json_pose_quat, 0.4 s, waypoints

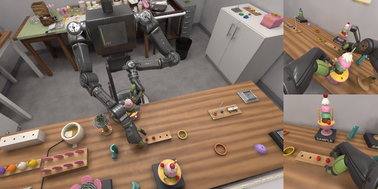R 686 36 49, 7 55 -83, 99 -13 0, 26, tips 15 18 124, 15 75 125, 7 43 74, -10 40 66, -21 39 59. L 458 26 115, 59 -54 -60, -68 -74 0, 0, tips 16 -37 124, 17 -55 126, 7 -45 63, -10 -43 56, -22 -42 51. Base. Camera 973 -14 820, -61 11 -79, 25 97 -6
{"right": {"position": [0.686, 0.036, 0.049], "rotation": [0.191, -0.719, -0.633, -0.214], "gripper": 0.026, "thumb": [0.015, 0.018, 0.124], "index": [0.015, 0.075, 0.125], "middle": [0.007, 0.043, 0.074], "ring": [-0.010, 0.040, 0.066], "little": [-0.021, 0.039, 0.059]}, "left": {"position": [0.458, 0.026, 0.115], "rotation": [0.161, 0.833, -0.326, 0.416], "gripper": 0.000, "thumb": [0.016, -0.037, 0.124], "index": [0.017, -0.055, 0.126], "middle": [0.007, -0.045, 0.063], "ring": [-0.010, -0.043, 0.056], "little": [-0.022, -0.042, 0.051]}, "base": [0.000, 0.000, 0.000]}

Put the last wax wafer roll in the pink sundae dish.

{"right": {"little": [-0.022, 0.039, 0.058]}, "left": {"position": [0.460, 0.025, 0.104], "rotation": [0.155, 0.838, -0.329, 0.407], "thumb": [0.018, -0.046, 0.122], "index": [0.018, -0.047, 0.123], "middle": [0.007, -0.044, 0.062]}}
